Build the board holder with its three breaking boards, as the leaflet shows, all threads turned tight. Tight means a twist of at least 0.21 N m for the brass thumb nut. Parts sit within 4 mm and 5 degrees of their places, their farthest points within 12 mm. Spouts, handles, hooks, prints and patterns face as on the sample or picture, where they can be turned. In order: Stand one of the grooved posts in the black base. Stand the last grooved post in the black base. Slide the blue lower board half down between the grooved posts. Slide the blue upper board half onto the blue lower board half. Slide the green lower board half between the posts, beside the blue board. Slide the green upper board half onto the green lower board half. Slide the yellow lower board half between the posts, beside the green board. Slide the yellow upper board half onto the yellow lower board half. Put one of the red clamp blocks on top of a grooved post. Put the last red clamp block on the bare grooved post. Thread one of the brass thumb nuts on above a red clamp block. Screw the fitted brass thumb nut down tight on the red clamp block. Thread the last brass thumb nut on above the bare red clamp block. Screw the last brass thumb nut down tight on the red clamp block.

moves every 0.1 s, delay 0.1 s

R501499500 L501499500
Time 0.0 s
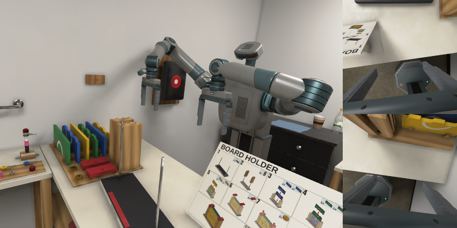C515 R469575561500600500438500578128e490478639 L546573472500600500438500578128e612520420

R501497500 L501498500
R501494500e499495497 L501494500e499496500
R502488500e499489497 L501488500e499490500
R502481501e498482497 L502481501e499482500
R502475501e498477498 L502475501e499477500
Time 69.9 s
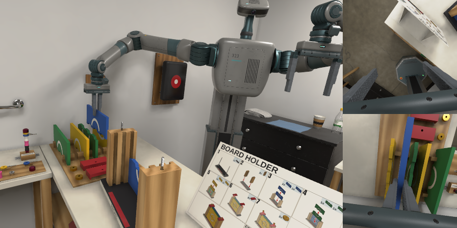C515 R399586537500600500421500438014e439477601 L620520438500600500400500508128e703467451

R535449457
R536450457
R536450457500501499500e492503482
R536451457500501499500
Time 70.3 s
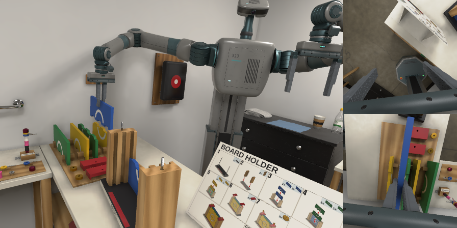C515 R408571525499600500420499440014e439474599 L620521438500600500400500508128e703467451

R535451456
R535451456499501500500
R536452455499502500500
R538455454
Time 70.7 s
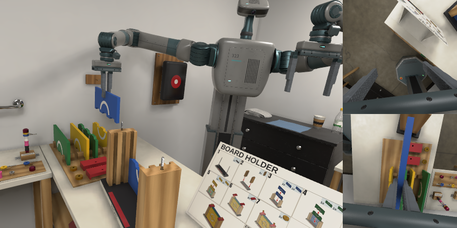C515 R420553508500600500419500441014e435475591 L620521438500600500400500508128e703467451

R540461452
R542470449500502500500
R544480446
R545489443500502500500
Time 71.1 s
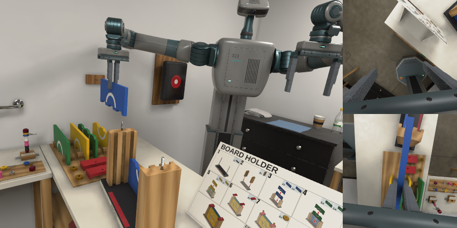C515 R431542494499600500418500442014e430480576 L620521438500600500400500508128e703467451

R546494442
R546496442499502499500
R547497443e504525424
R546497443499502500500
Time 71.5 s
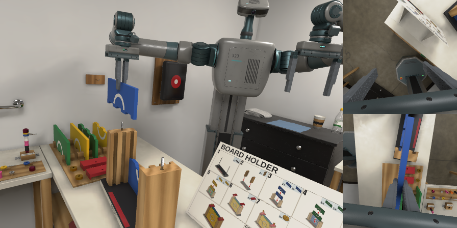C515 R446538472499600501417500445014e427489552 L620521438500600500400500508128e703467451

R546496443
R547496443499502500500
R547500443e523511428
R546505444499502500500e525507434
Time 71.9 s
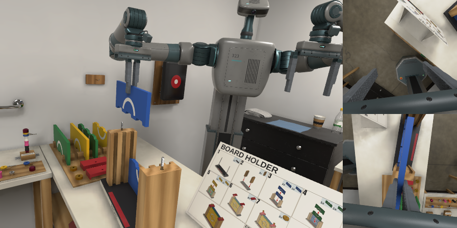C515 R460538452500600501416500446014e431496527 L620521438500600500400500508128e703467451

R543514447e527508439
R540526451499502500500e527513447
R533533460e523515459
R525532471
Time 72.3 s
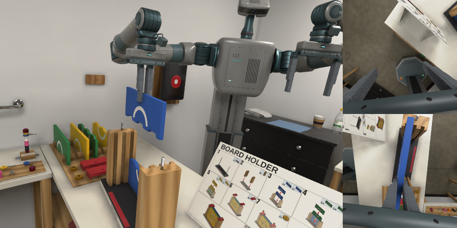C515 R474543433500600500414500448014e438499507 L620521438500600500400500508128e703467451

R516524482
R508513492
hold
hold
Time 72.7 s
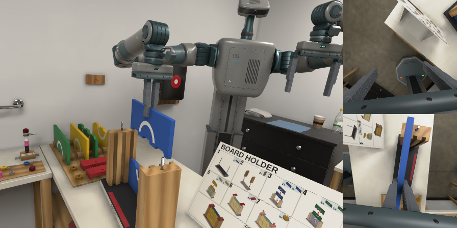C515 R480552425500600500414500449014e443503500 L620521438500600500400500508128e703467451

hold
hold
hold
R501499500
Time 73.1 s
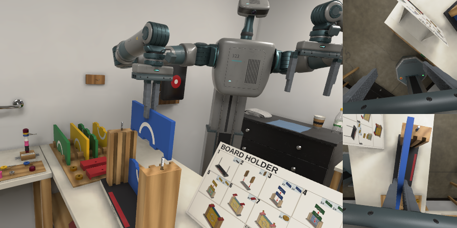C515 R480553424500600500414500449014e443503499 L620521438500600500400500508128e703467451

R500501500
R500502500
R501503501
R501503501
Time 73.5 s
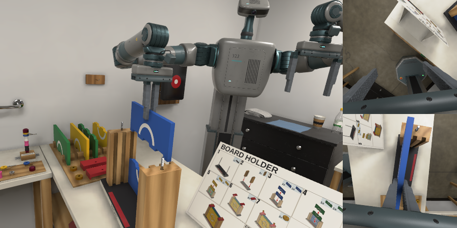C515 R480554424500600500414500449014e443503499 L620521438500600500400500508128e703467451

R501504502
R501504502
R501504502
hold
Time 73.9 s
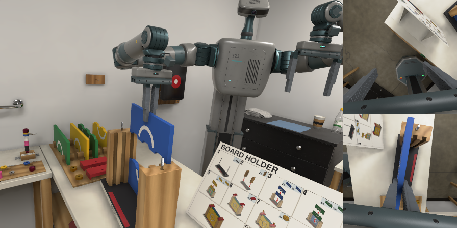C515 R480556424500600500414500449014e443504500 L620521438500600500400500508128e703467451

hold
hold
hold
R502508501
R502520501
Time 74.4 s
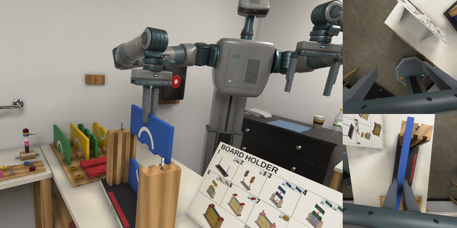C515 R480557424500600500414500449014e443505500 L620521438500600500400500508128e703467451

R502536502
R501547501
R501552501
R501550501
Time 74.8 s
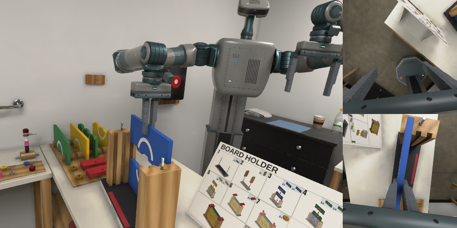C515 R480569424500600500414500449014e443509501 L620521438500600500400500508128e703467451

R501539502
R501527502
R501517502
R502512501
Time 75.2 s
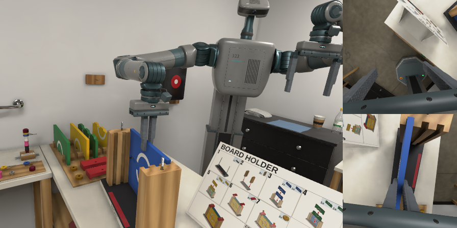C515 R480583424500600500414500449014e444515502 L620521438500600500400500508128e703467451

R501507501
hold
hold
hold
R502500502500500500510
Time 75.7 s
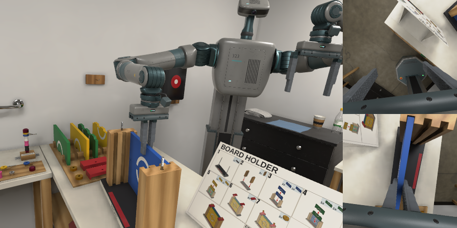C515 R480586424500600500414500449014e444516502 L620521438500600500400500508128e703467451

R501500501500500500508
hold
R501499501
R501493501
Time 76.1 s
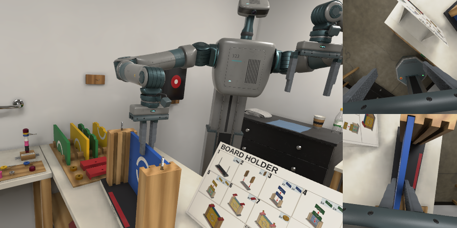C515 R480586424500600500414500449022e444517502 L620521438500600500400500508128e703467451

R501482502e500491496
R500465502
R498449505
R491443513
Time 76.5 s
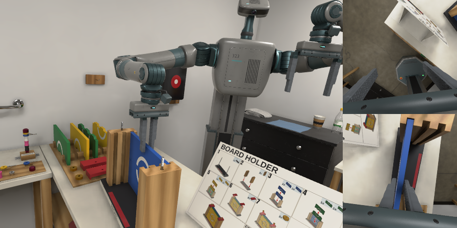C515 R480582424500600500414500449022e444514502 L620521438500600500400500508128e703467451

R479449526
R468463540500499500500
R459479549500498500500
R455490554
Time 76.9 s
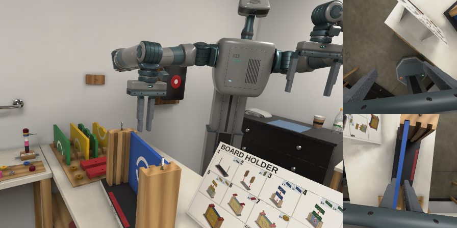C515 R474565431500600499414499449022e439507509 L620521438500600500400500508128e703467451

R453496555501498500500
R453498555501498500500
R454499555501498500500
R454501556500498500510
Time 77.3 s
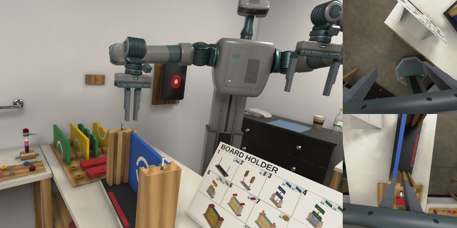C515 R459563449500600500415500447022e431501529 L620520438500600500400500508128e703467451

R454504556500498500500
R454508556500498500500
R454512555
R454514554500498500500
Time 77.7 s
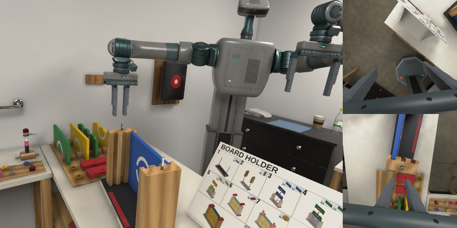C515 R446564465500600499416500445032e427492551 L620521438500600500400500508128e703467451

R454515553
R454516553500498501500e505478542
R455516554500498501500
R455517554
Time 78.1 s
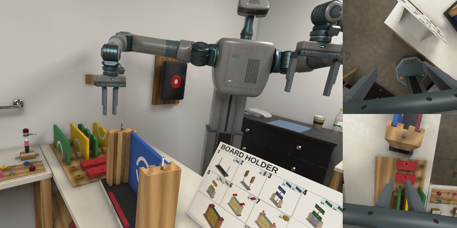C515 R431569483500600500418500443032e429482568 L620521438500600500400500508128e703467451

R455517554500498500500
R454517554
R454516554500498501500
R454516554500498501500
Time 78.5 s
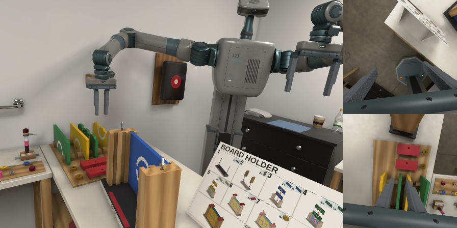C515 R414576503501600500419500441032e432476580 L620520438500600500400500508128e703467451

R455517554
R455517554500498501500e504499514
R455517553e503503512
R459514548500498501500
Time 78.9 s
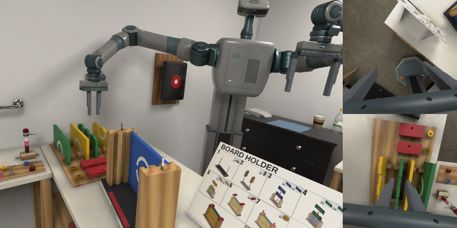C515 R399582520500600500420500440032e434473586 L620521438500600500400500508128e703467451

R467511539
R478507527
R489503515
hold
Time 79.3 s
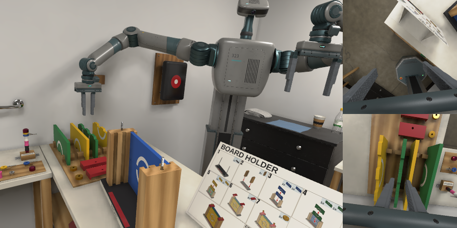C515 R388587534500600499421500438032e435474589 L620520438500600500400500508128e703467451

hold
hold
hold
R501507501
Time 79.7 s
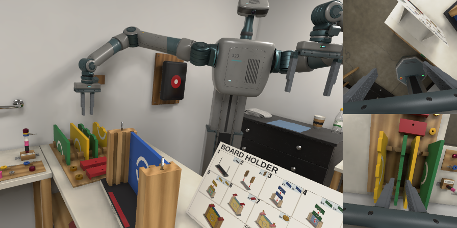C515 R387587536500600500421500438032e435474590 L620521438500600500400500508128e703467451

R501517501
R501532501
R501543500
R500548501
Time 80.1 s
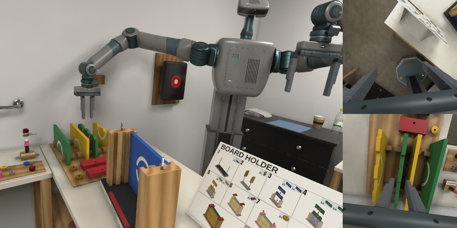C515 R387594536500600500421500438032e434476588 L620520438500600500400500508128e703467451

R501546501
R501538501
R501528501
R501517501
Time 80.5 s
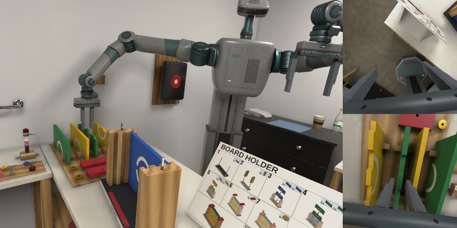C515 R386609535500600500421500438032e431482580 L620521438500600500400500508128e703467451

hold
hold
R501499501
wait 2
R501498501500500500468
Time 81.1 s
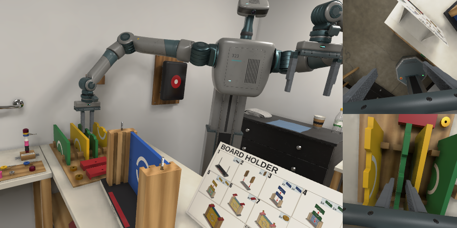C515 R386613536500600500421500438032e430484577 L620521438500600500400500508128e703467451

hold
hold
hold
R501493501
R501482501
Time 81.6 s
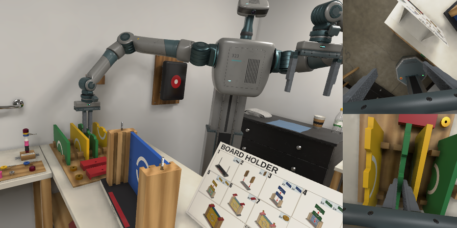C515 R386613536500600500421500438014e430484577 L620521438500600500400500508128e703467451

R501465501
R502448501
R505435497
R509430492e510477526
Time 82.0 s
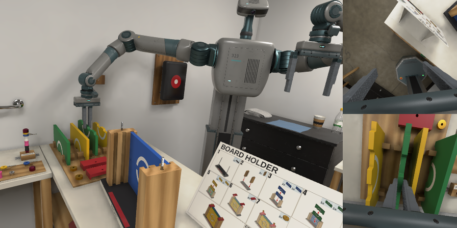C515 R386604536500600500421500438014e432480582 L619521438500600500400500508128e703467451

R515432483e509481521
R522437474500501500500
R527443467
R531447463
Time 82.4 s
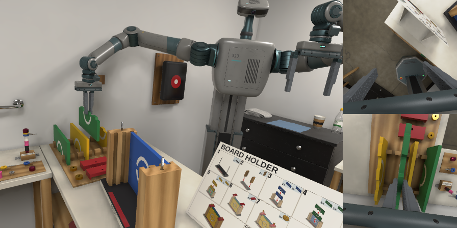C515 R390583531500600500421500438014e435473590 L620520438500600500400500508128e703467451

R533449460499501499500
R534449459
R535450460499502499500
R535450460
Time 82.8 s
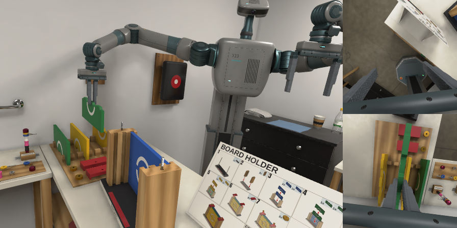C515 R400566517500600501420500440014e436469589 L620521438500600500400500508128e703467451

R535451460499502500500
R534450459e492511479
R535452459
R536453457499501500500
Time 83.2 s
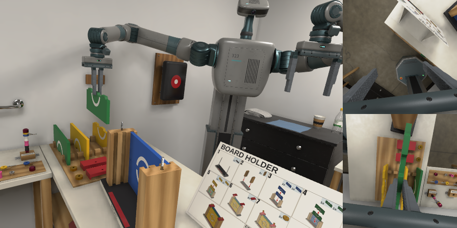C515 R411550504500600500419500441014e434469585 L620521438500600500400500508128e703467451

R538459455
R540467452500502500500
R543477449
R544485447499502500500
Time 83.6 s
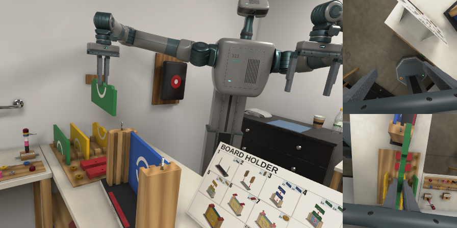C515 R422537488499600500418500442014e430476573 L620520438500600500400500508128e703467451

R546491445499502499500
R546493445
R546494446499502499500e507540422
R546494446e511530426
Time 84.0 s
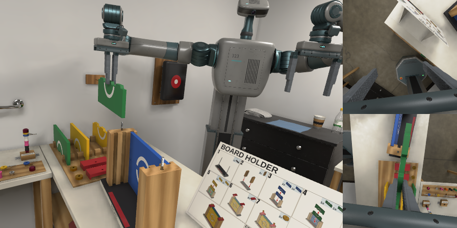C515 R436533470500600501417500444014e427490551 L620521438500600500400500508128e703467451

R547494446499502500500e515516428
R547494445e517505433
R547493445500501500500e520494434
R546494445500501500500e521486440
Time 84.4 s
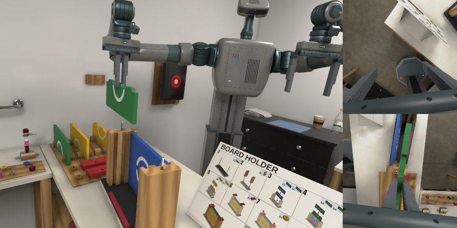C515 R450532451500600500416500446014e431497527 L620521438500600500400500508128e703467451

R546497446499502500500e523480442
R545502447e524479446
R540515453499502500500e523485454
R532532462e519498466
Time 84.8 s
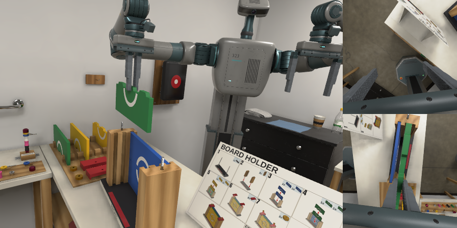C515 R464532432500600501415501448014e438492508 L620521438500600500400500508128e703467451

R522541474e514507476
R513541486
R506530494
R503517500
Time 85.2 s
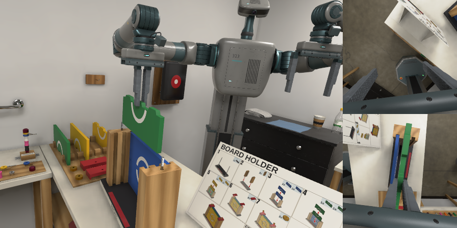C515 R472544421500600500414500449014e442492499 L620521438500600500400500508128e703467451

hold
R502500502
hold
hold
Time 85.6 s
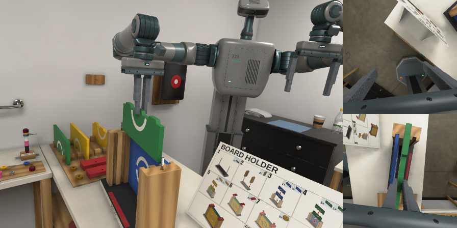C515 R473549420500600500414500449014e442494499 L620520438500600500400500508128e703467451

hold
R501499501
R501501501
R501503501
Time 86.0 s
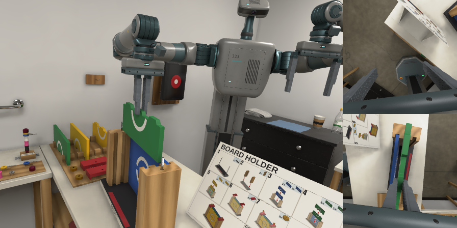C515 R473549420500600500414500449014e442494499 L620521438500600500400500508128e703467451

R501503501
R501503501
R501503501
R501503501
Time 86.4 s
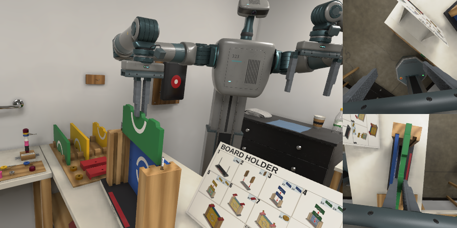C515 R473551420500600500414500449014e442495499 L620521438500600500400500508128e703467451

R501503501
hold
R502500502500500501500
hold
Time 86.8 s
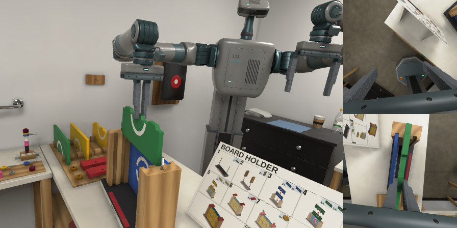C515 R473553420500600500414500449014e442496499 L620521438500600500400500508128e703467451

hold
hold
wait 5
R501507502
R501520502
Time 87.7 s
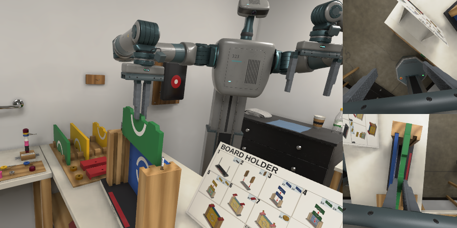C515 R473553420500600500414500449014e442496499 L620521438500600500400500508128e703467451

R501537502
R501550502
R501557501
R501560501e505523498
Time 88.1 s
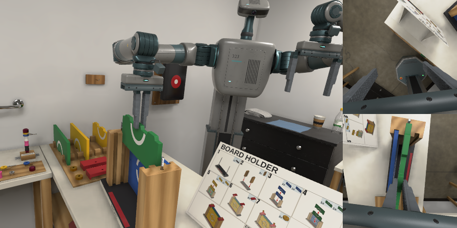C515 R473561420500600500414500449014e442500500 L620521438500600500400500508128e703467451

R501561501e506523497
R501561502e507524497
R501561502e509527495
R501559502e510525494
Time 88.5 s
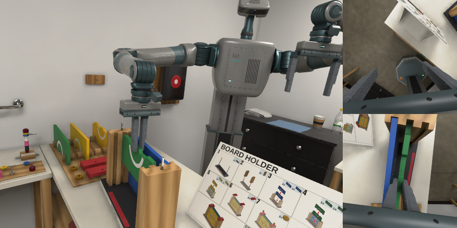C515 R473585420500600500414500449014e443508500 L620521438500600500400500508128e703467451

R501552502
R501542502
R501529501
R501519502
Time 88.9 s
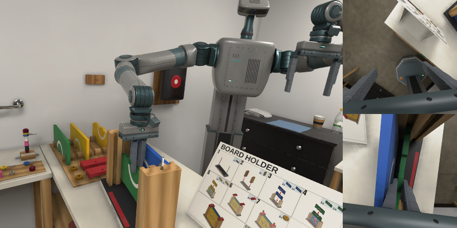C515 R473603420500600500414500449014e446516499 L620521438500600500400500508128e703467451

R502509501
R501503502
hold
hold
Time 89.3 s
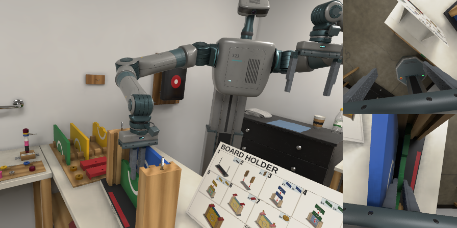C515 R473609420500600500414500449014e447518499 L620521438500600500400500508128e703467451

R501500501500500500510
R501500501500500500504
hold
hold
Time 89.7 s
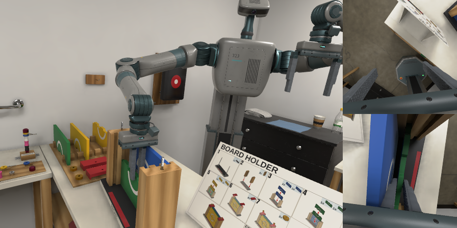C515 R473609420500600500414500449018e447518498 L620521438500600500400500508128e703467451

R501492501
R501481501
R501465501
R501449501
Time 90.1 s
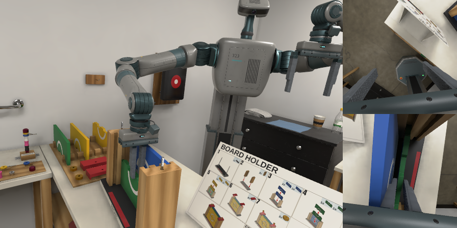C515 R473606420500600500414500449018e447518499 L620521438500600500400500508128e703467451

R501437502
R501430501e493471500
R500428503e494470499
R498427504e494470501
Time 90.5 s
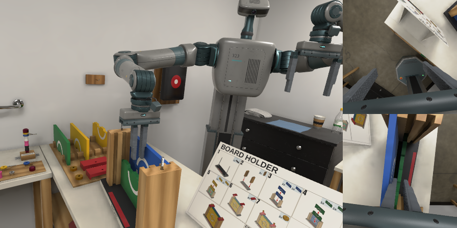C515 R473586420500600500414500449018e444510500 L620521438500600500400500508128e703467451

R488436512
R474450523500499500500
R460469535
R450486542500498500500
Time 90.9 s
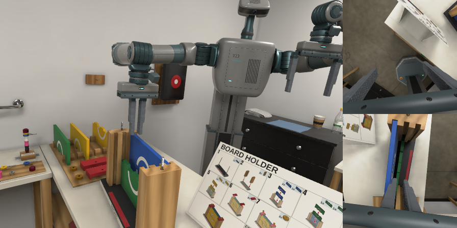C515 R468567424500600500414499449018e440501504 L620521438500600500400500508128e703467451

R446498545
R445504546501498500500
R446506545501498500500
R446506545
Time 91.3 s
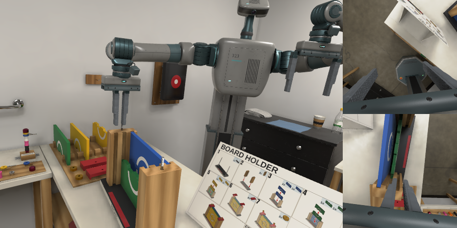C515 R450566439500600500415500447018e433498521 L620520438500600500400500508128e703467451

R446506545500498500514
R445505546
R445505547500498500500
R444505547500498501500
